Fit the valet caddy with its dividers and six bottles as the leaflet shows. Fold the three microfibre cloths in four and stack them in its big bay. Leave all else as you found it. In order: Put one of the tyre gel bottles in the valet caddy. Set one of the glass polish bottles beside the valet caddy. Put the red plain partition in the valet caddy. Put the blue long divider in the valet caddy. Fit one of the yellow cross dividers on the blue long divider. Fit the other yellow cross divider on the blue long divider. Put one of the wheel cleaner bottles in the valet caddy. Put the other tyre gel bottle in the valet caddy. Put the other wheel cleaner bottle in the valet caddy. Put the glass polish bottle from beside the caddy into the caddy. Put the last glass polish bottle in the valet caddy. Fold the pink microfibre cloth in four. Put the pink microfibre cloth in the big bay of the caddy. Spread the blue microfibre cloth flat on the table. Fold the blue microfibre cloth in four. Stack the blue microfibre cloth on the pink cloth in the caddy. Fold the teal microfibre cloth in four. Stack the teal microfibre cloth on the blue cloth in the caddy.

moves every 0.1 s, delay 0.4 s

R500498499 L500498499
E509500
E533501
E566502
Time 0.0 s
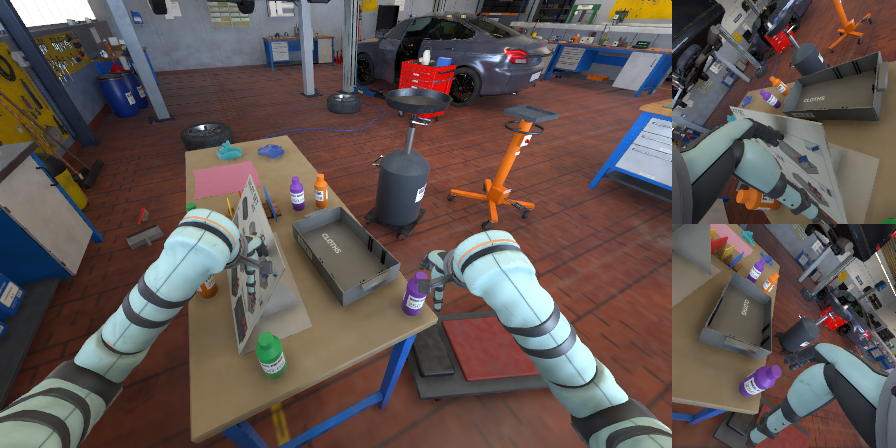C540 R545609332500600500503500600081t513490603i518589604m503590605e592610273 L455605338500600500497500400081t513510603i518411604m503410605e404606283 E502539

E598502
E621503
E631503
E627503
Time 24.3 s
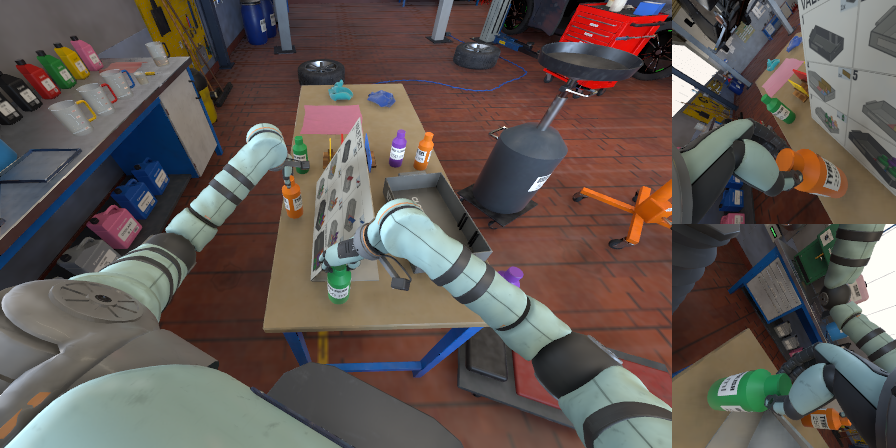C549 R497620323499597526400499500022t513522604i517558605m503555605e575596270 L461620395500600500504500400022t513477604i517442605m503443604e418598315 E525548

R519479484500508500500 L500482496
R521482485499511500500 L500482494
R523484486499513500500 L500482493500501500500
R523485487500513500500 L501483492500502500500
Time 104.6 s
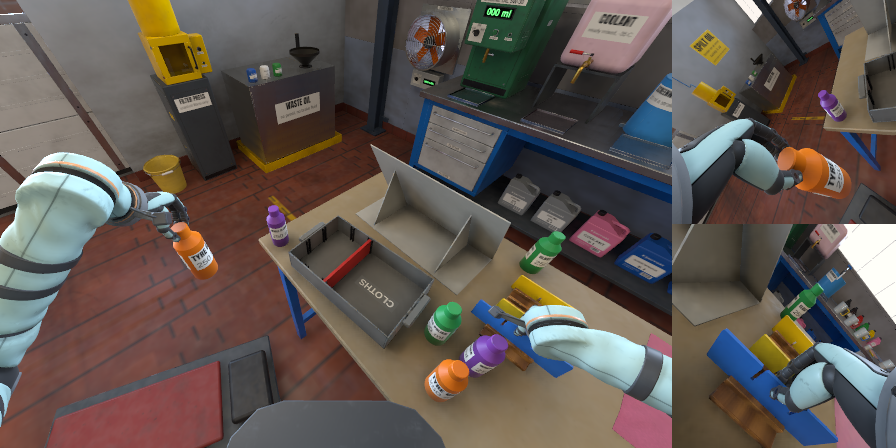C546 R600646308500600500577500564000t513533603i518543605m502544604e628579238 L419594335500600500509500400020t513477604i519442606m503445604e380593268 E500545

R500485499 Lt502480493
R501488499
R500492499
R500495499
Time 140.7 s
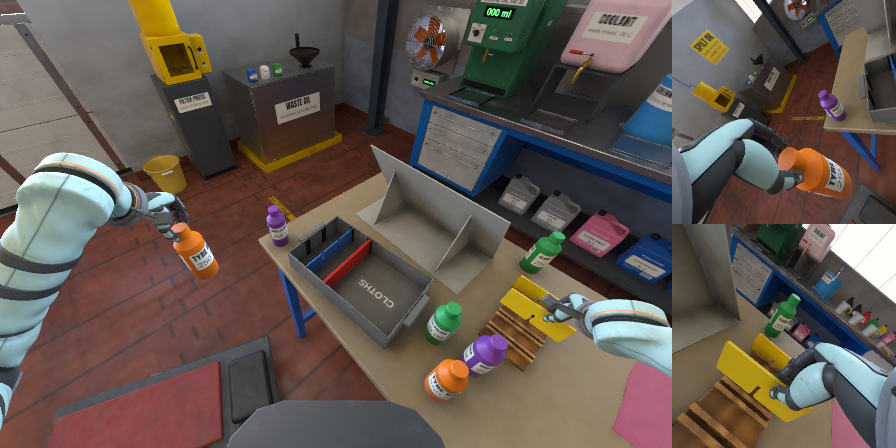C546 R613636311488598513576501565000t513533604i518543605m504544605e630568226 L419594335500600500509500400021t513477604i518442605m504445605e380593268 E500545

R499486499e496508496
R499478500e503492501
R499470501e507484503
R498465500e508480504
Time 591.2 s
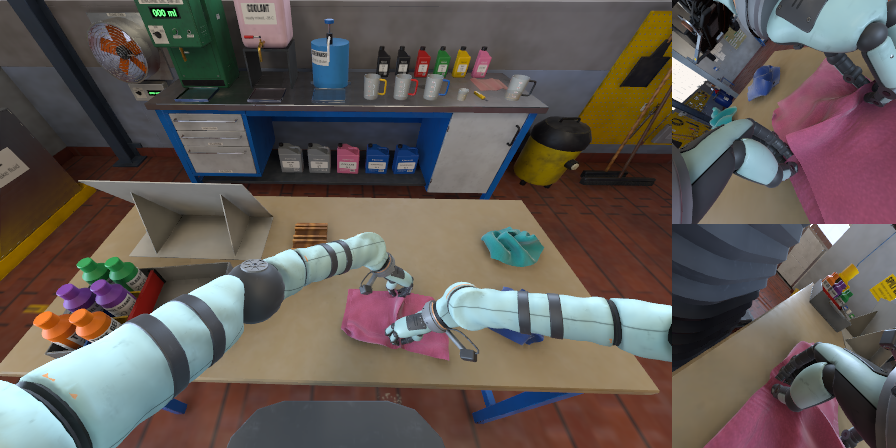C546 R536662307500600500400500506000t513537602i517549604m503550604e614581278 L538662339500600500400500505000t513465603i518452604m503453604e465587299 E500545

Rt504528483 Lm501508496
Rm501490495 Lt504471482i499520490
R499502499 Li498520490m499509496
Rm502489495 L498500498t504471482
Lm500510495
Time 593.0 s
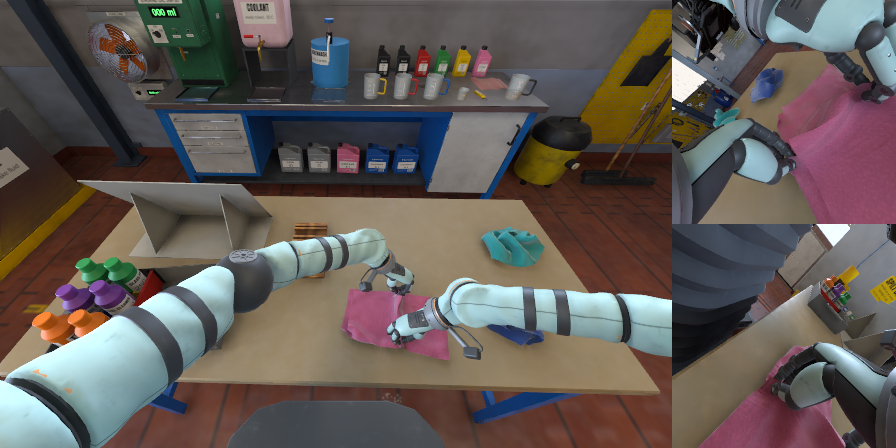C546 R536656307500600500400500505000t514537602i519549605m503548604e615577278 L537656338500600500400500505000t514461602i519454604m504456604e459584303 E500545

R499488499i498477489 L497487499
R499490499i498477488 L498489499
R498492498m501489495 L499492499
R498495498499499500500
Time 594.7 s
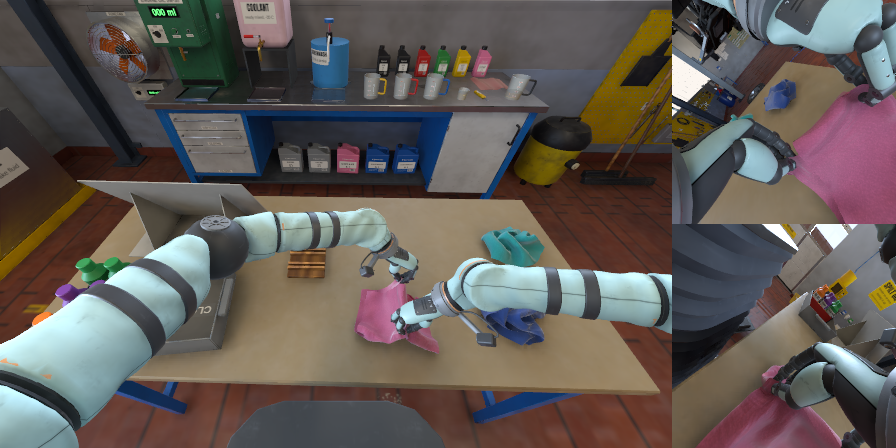C546 R535639306500600500400500504000t514537602i518549605m502547604e618567278 L536639338500600500400500503000t514461602i519454604m504456604e451572310 E500545

R490475499500499500500 L488474500500499500500
R487477499500498500500 L484477500500498500500
R484479500 L480480500
R481481500499498500500 L478483500499498500500e479486502
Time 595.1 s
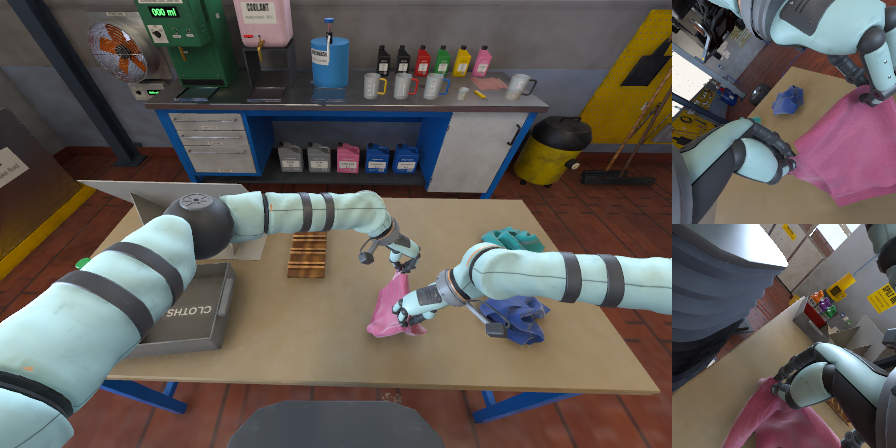C546 R534628306500600501400500503000t514537602i518549605m502547604e619560279 L534627338500600500400500502000t514461602i519454604m504456604e446564313 E500545

R478485500 L476486500e478487501
R476488500500498500500 L474489500500498500500
R475492500 L474493500
R474495500501498501500 L473495500500499500500
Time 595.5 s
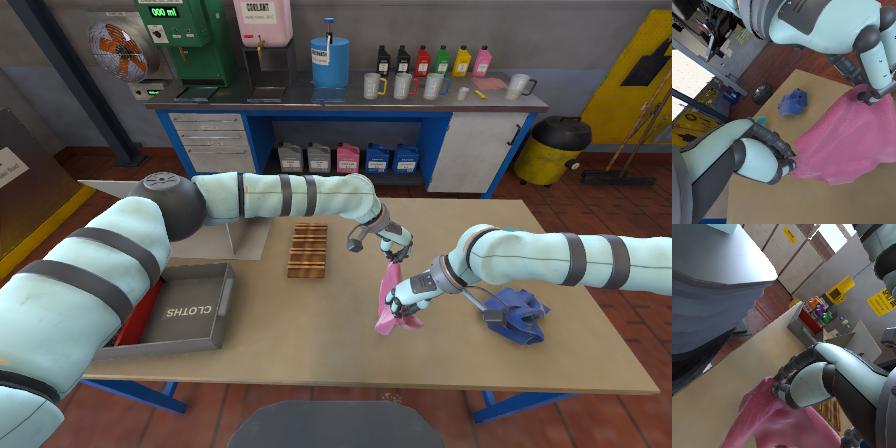C546 R528620307500600501400500500000t514537602i518549605m502547604e617558282 L527620339500600500400500500000t514461602i519454604m504456604e439559314 E500545

R473497500 L472497500499498500500
R474497500500498500500 L473498499
R477497499 L476497499500499500500
R480497499500499500500 L479497500500499500500
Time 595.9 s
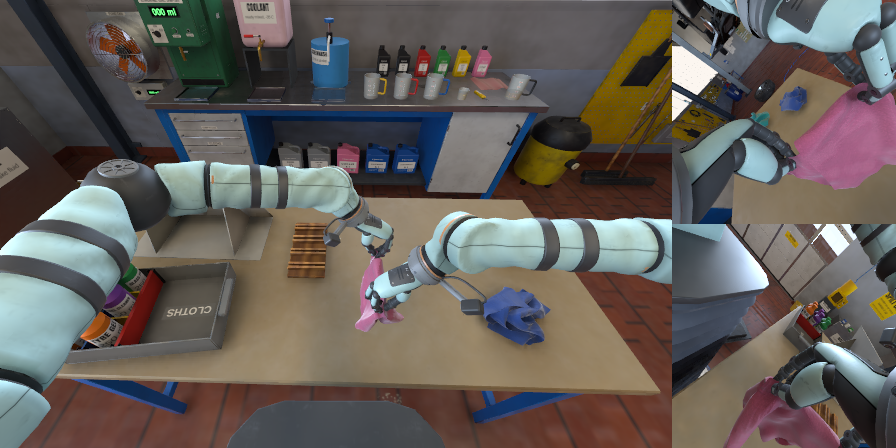C546 R518616307500600500400500498000t514537602i518549605m502547604e611557290 L517616339500600500400500497000t514461602i519454604m504456604e429554314 E500545

R484498500 L484498500500499500500
R489498499501499500500 L488499499500499500500
R494498499
L499498499
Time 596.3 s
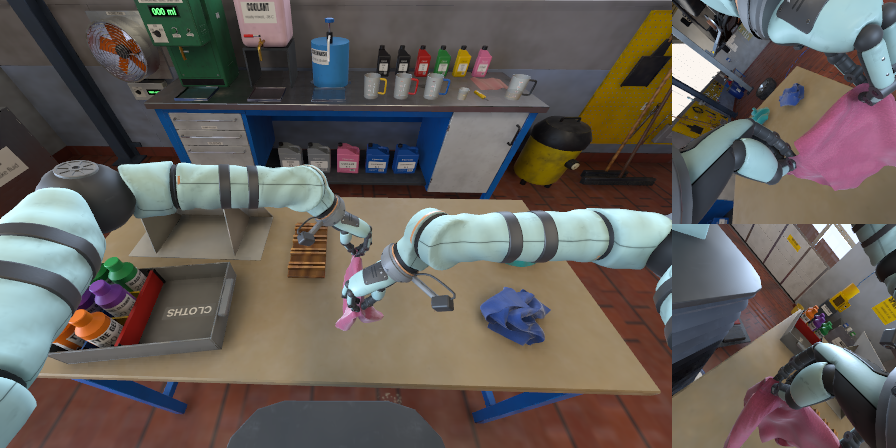C546 R508615307500600500400500495000t514537602i518549605m502547604e602560297 L506615339501600500400501494000t514461602i519454604m504456604e418553312 E500545

hold
hold
hold
hold
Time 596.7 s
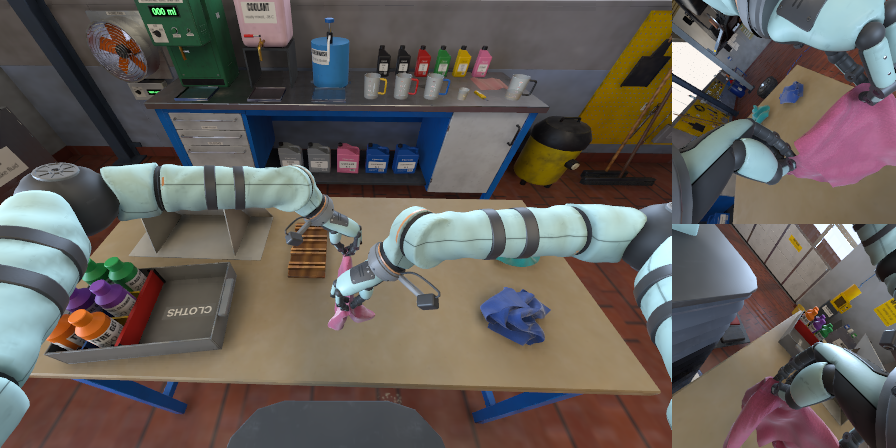C546 R504615308501600501400501494000t514537602i518549605m502547604e598560301 L501615340501600500400501493000t514461602i519454604m504456604e414553311 E500545

hold
L500499499
hold
hold
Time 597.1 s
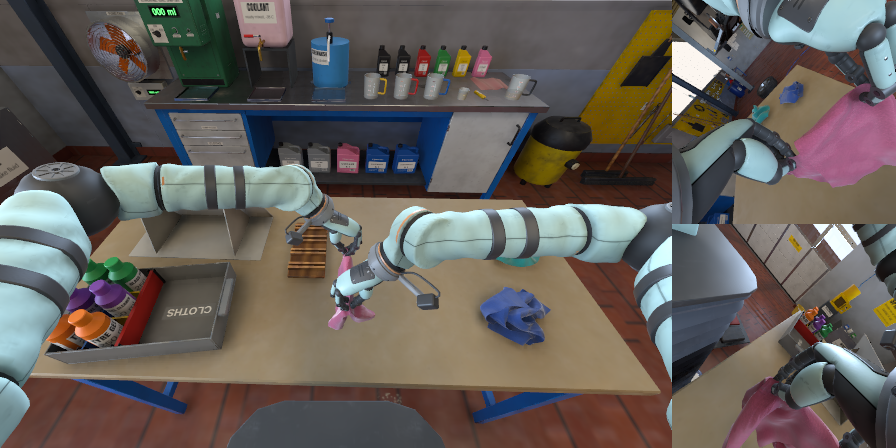C546 R504615308500600501400500494000t514537602i518549605m502547604e598560301 L501615340501600500400501493000t514461602i519454604m504456604e414553311 E500545

hold
hold
B500505500
B500517500
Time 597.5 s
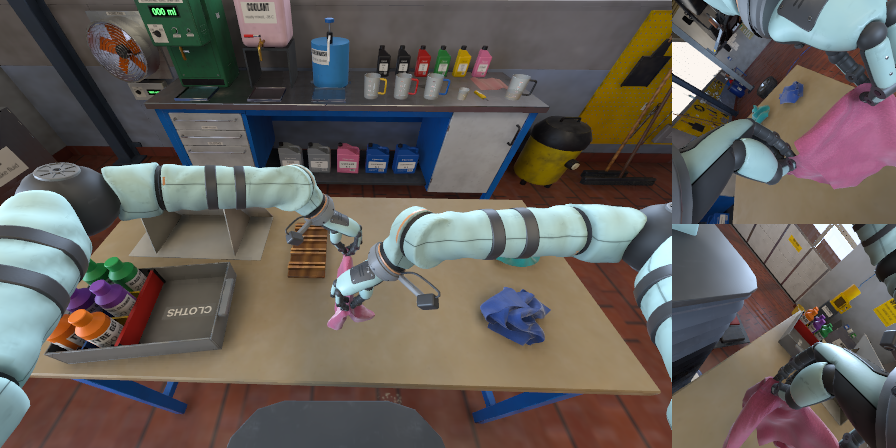C546 R504615308500600501400500494000t514537602i518549605m502547604e598560301 L502615340501600500400501493000t514461602i519454604m504456604e414553311 E500545

B500532499
B500544499
B500552499
B500556499
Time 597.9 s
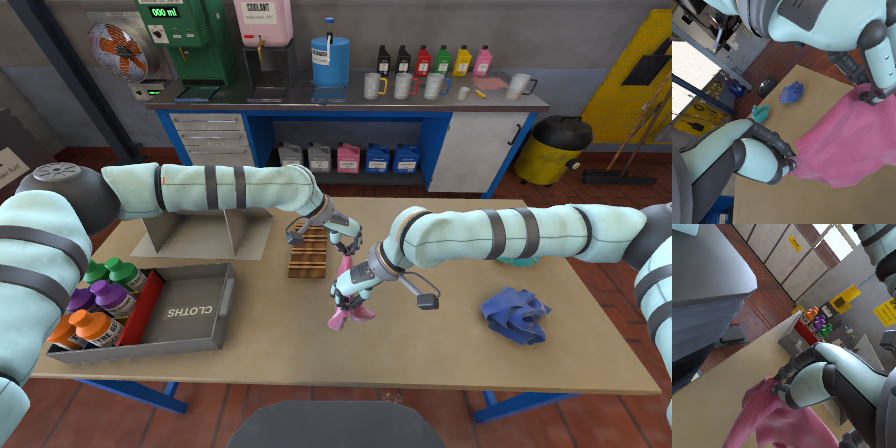C546 R503615308500600501400500494000t514537602i518549605m502547604e597560301 L501615340500600500400500493000t514461602i519454604m504456604e413553311 E500545

R500499498 B500555499
B500549499
B500539499
B500526499
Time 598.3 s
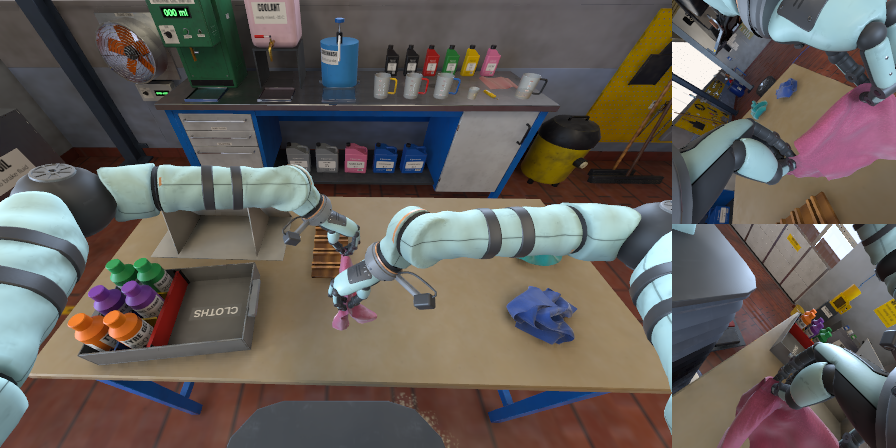C546 R503615308501600501400501494000t514537602i518549605m502547604e599560302 L500615340501600500400501493000t514461602i519454604m504456604e416554310 E500545

B500511500
hold
hold
hold
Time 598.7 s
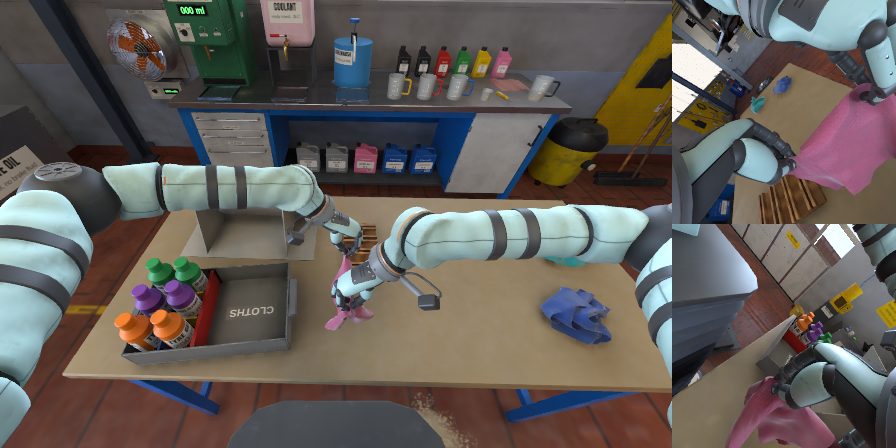C546 R505615308501600501400501494000t514537602i518549605m502547604e602560301 L503615340501600500400501494000t514461602i519454604m504456604e418553311 E500545

hold
hold
hold
hold
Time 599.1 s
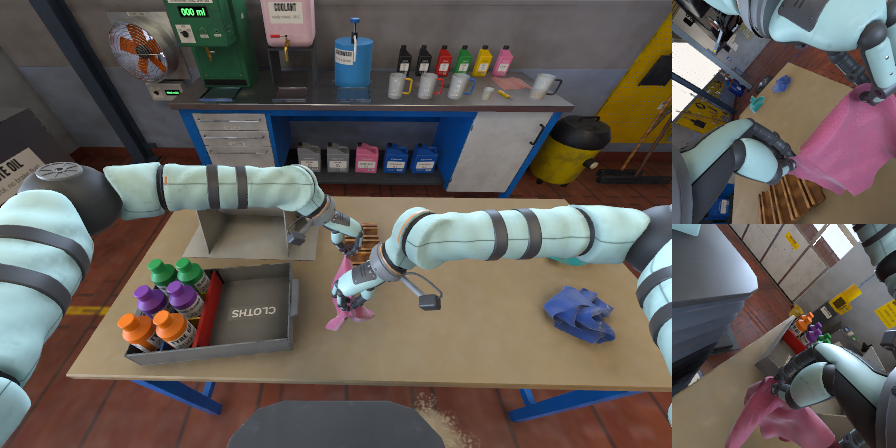C546 R504615308500600501400500494000t514537602i518549605m502547604e597560300 L502615340500600500400500493000t514461602i519454604m504456604e413553311 E500545

hold
hold
hold
hold
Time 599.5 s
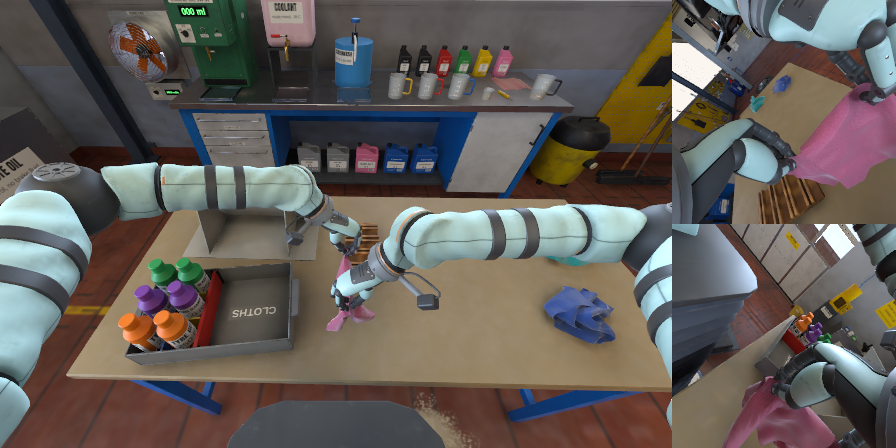C546 R504615308501600501400501494000t514537602i518549605m502547604e599560301 L502615340501600500400501493000t514461602i519454604m504456604e415553311 E500545

hold
hold
hold
hold
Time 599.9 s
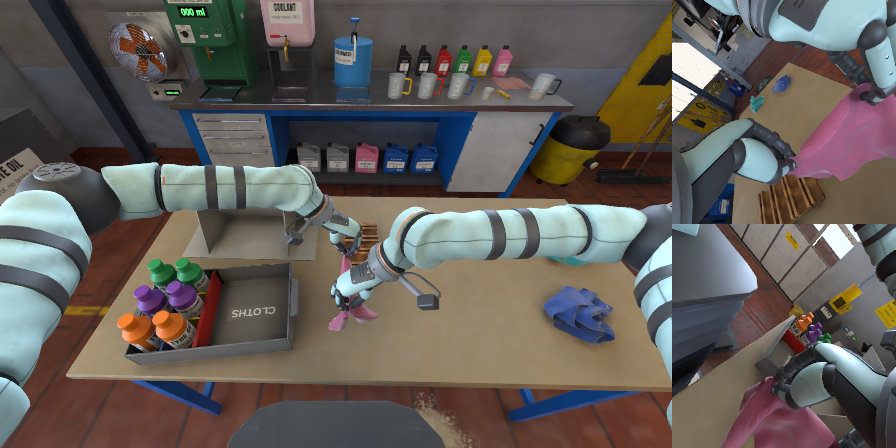C546 R504615308500600501400500494000t514537602i518549605m502547604e597560301 L501615340501600500400501493000t514461602i519454604m504456604e413553311 E500545

hold
hold
hold
hold
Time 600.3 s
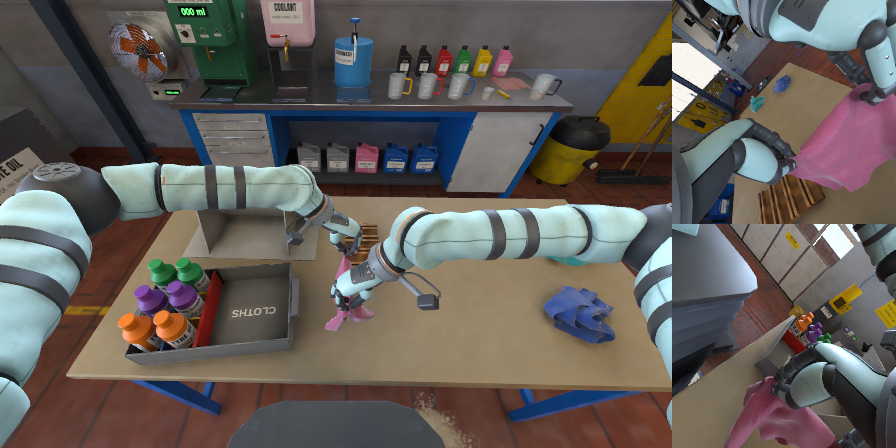C546 R504615308500600501400500494000t514537602i518549605m502547604e598560301 L502615340501600500400501493000t514461602i519454604m504456604e414553311 E500545

hold
hold
hold
hold
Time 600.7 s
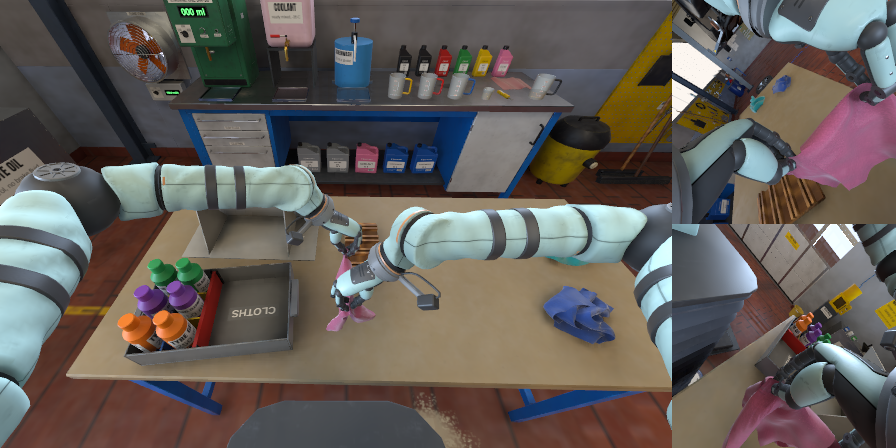C546 R504615308500600501400500494000t514537602i518549605m502547604e598560301 L502615340501600500400501493000t514461602i519454604m504456604e414553311 E500545

hold
hold
hold
hold
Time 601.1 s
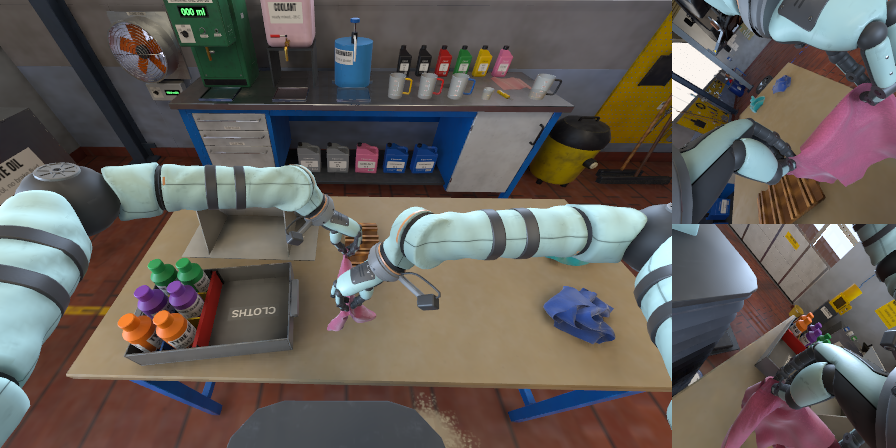C546 R504615308500600501400500494000t514537602i518549605m502547604e598560301 L502615340501600500400501493000t514461602i519454604m504456604e414553311 E500545

hold
hold
hold
hold
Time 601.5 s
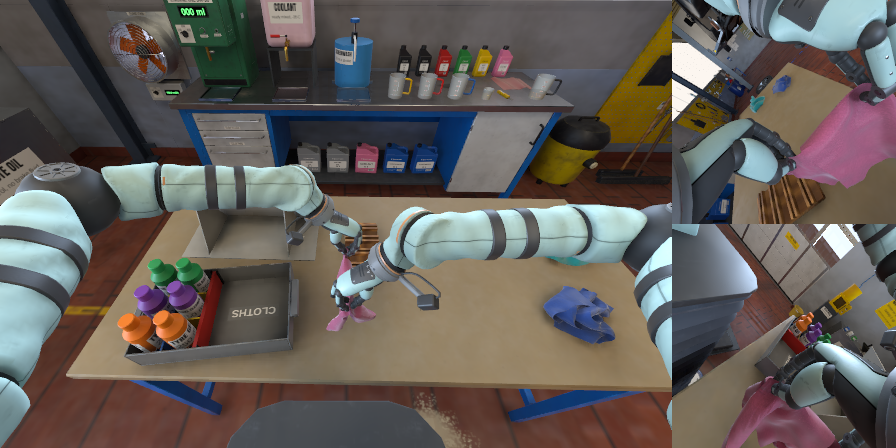C546 R504615308500600501400500494000t514537602i518549605m502547604e598560301 L502615340501600500400501493000t514461602i519454604m504456604e414553311 E500545

hold
hold
hold
hold
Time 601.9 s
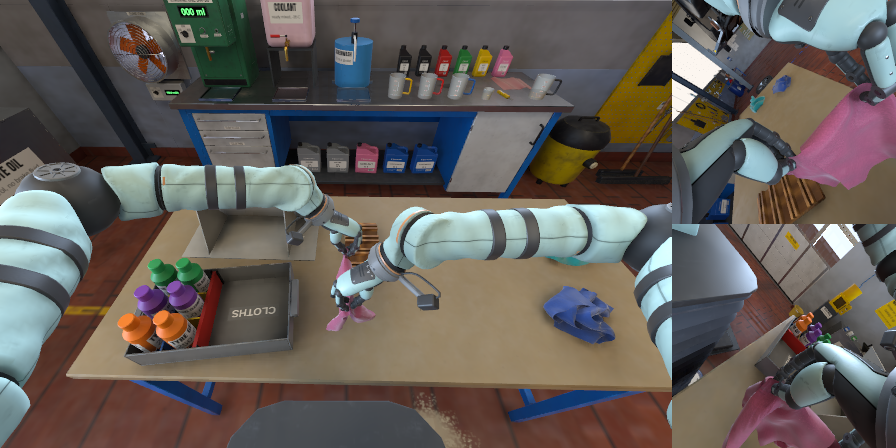C546 R504615308500600501400500494000t514537602i518549605m502547604e598560301 L502615340501600500400501493000t514461602i519454604m504456604e414553311 E500545

hold
hold
hold
hold
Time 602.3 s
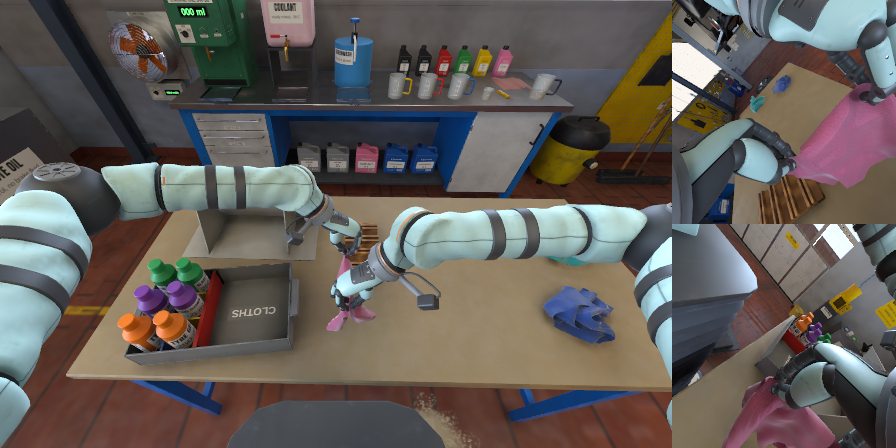C546 R504615308500600501400500494000t514537602i518549605m502547604e598560301 L502615340501600500400501493000t514461602i519454604m504456604e414553311 E500545

hold
hold
R495500500 L495500500
R491502502 L491502502
R487503503500499500500 L487503503500499500500
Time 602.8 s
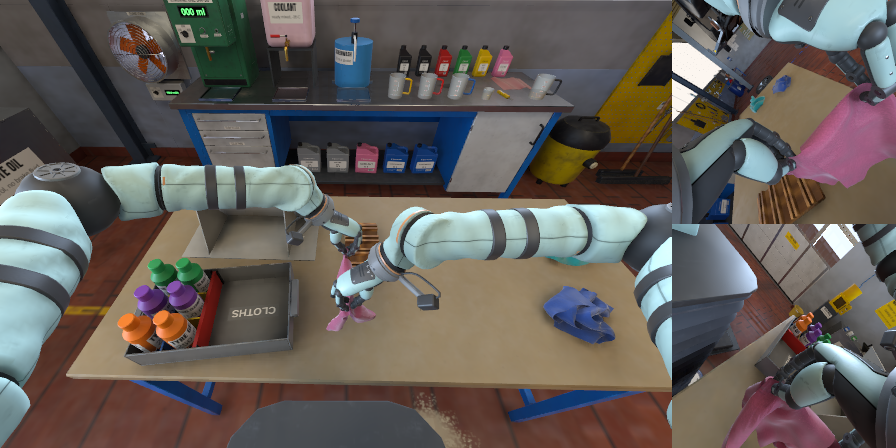C546 R504615308500600501400500494000t514537602i518549605m502547604e598560301 L502615340501600500400501493000t514461602i519454604m504456604e414553311 E500545

R485504504 L484504504
R483505504500499500500 L482505504
R482506505500499500500 L482505504500499500500
R483505505500499500500 L482505505
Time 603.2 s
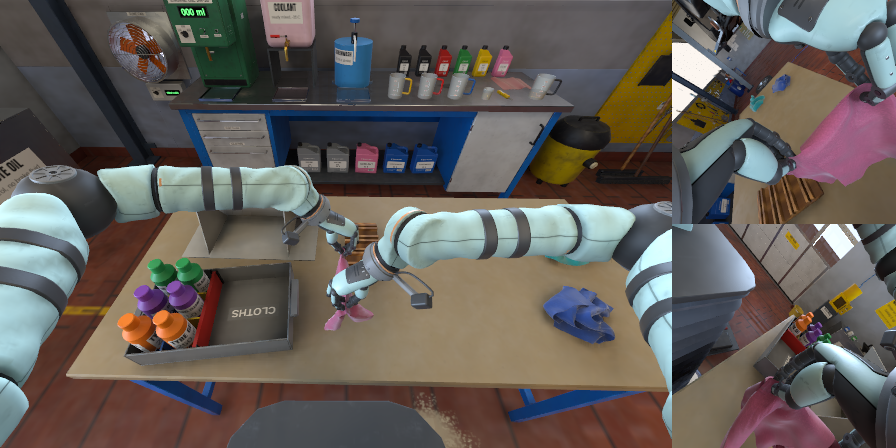C546 R501616309500600501400500494000t514537602i518549605m502547604e596561302 L499616341501600500400501493000t514461602i519454604m504456604e412554310 E500545

R483505504 L483505505
R482505504500499501500 L482505504500499501500
R482504503 L482504503
R482503501 L482503501501499502500
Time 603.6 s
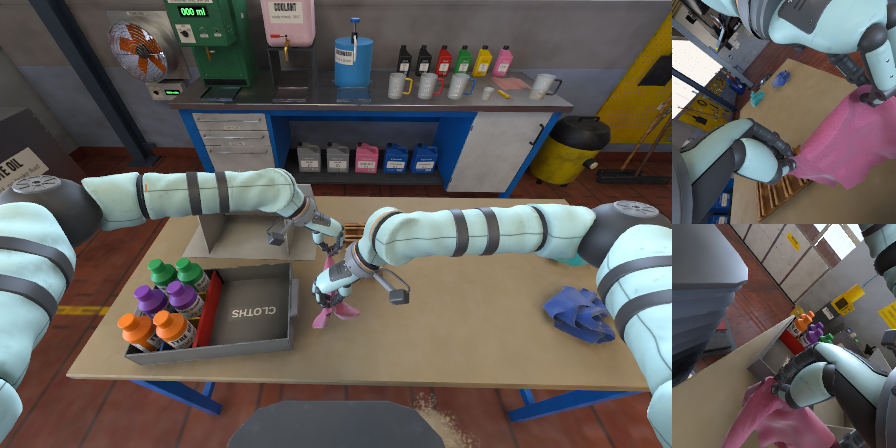C546 R494619311501600500400501492000t514537602i518549605m502547604e589564305 L491619343501600500400501492000t514461602i519454604m504456604e408556308 E500545

R481502499501500500500 L482502500
R481501498 L481501499500500502500
R481501498 L481501497499500503500
R482501497 L481501497499500503500
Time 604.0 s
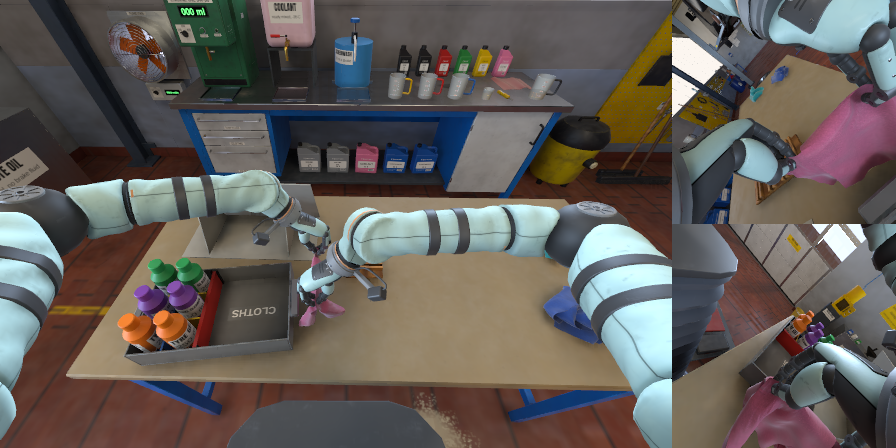C546 R485622313500600499400500491000t514537602i518549605m502547604e579567309 L482622345499600500400499490000t514461602i519454604m504456604e402558305 E500545

R482501496 L482501497500500502500e491496495
R481501497 L482501497500500502500
R481502497 L482501497500500503500
R482502497 L482502497500500504500
